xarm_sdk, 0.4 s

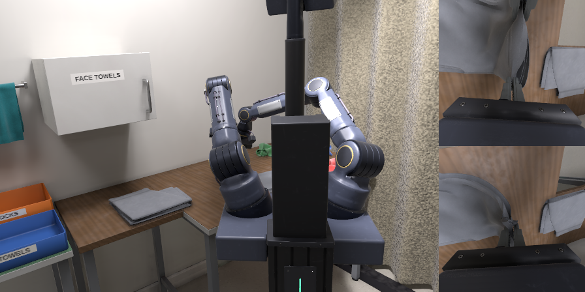R 446 235 171, 1 32 -95, -60 76 25, 7. L 553 311 173, -26 10 -96, -60 77 24, 3. Base. Camera -970 75 665, 95 15 -28, 14 -99 -6
right.set_servo_cartesian([446.0, 234.5, 170.7, 165.4, 11.5, -144.8])
right.set_gripper_position(55)
left.set_servo_cartesian([552.7, 311.3, 173.4, 166.1, -7.9, -140.2])
left.set_gripper_position(22)
base.move(0.0, 0.0, 0.0)

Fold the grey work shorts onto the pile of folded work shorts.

right.set_servo_cartesian([447.4, 231.8, 171.1, 165.1, 11.6, -144.8])
right.set_gripper_position(33)
left.set_servo_cartesian([554.1, 308.5, 173.5, 165.8, -7.8, -140.3])
left.set_gripper_position(0)
base.move(55.8, -73.8, 0.2)
